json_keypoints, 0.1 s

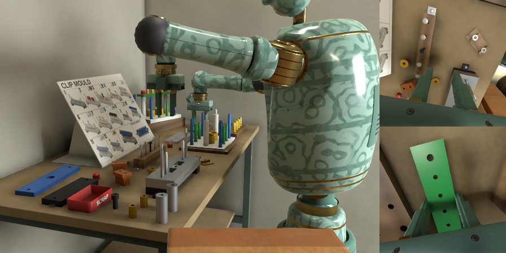R 608 -390 835, 0 0 -100, 99 11 0, 43. L 461 157 991, 1 0 -100, -99 -17 -1, 34. Base. Camera -177 1209 1198, 45 -87 -20, -88 -47 1
{"right": {"points": [608.4, -390.0, 954.6, 577.0, -393.6, 834.7, 639.7, -386.5, 834.6]}, "left": {"points": [460.4, 156.9, 1110.5, 434.4, 152.0, 990.3, 487.9, 161.2, 990.7]}, "base": [0.0, 0.0, 0.000]}

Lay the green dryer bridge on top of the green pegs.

{"right": {"points": [608.6, -389.7, 966.6, 582.3, -392.7, 846.6, 635.1, -386.7, 846.7]}, "left": {"points": [460.2, 156.8, 1110.6, 434.3, 152.0, 990.4, 487.7, 161.1, 990.7]}, "base": [-0.1, 0.0, 0.000]}
